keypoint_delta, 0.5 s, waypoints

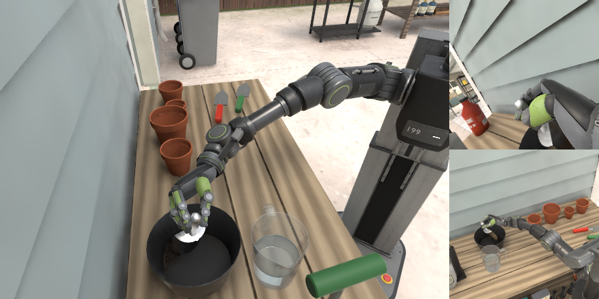R -65 462 334, 24 32 -92, -94 -15 -30, 13, tips 16 34 113, 25 64 113, 7 63 114, -11 61 112, -28 61 99. Camera 1558, -1 65 76, 100 2 0

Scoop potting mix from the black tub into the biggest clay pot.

R476517525488496495512500503t505531484i498484495m499493497r500491497l500500500
